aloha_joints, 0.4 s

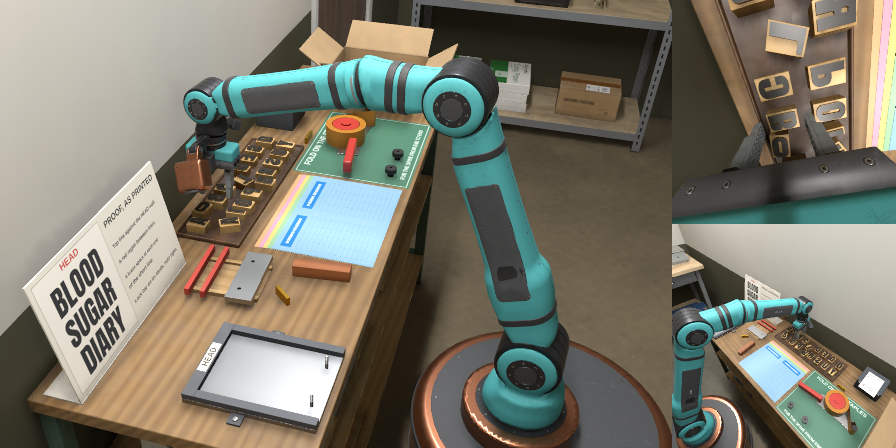R joints 31 18 89 0 73 -97, 714 -396 49, 0 0 -100, -92 40 0, 55. Camera 662 1046 942, -13 -81 -57, -99 14 2
[0.543, 0.307, 1.559, -0.004, 1.272, -1.699, 0.50]

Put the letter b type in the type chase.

[0.542, 0.310, 1.581, -0.005, 1.245, -1.699, 0.50]
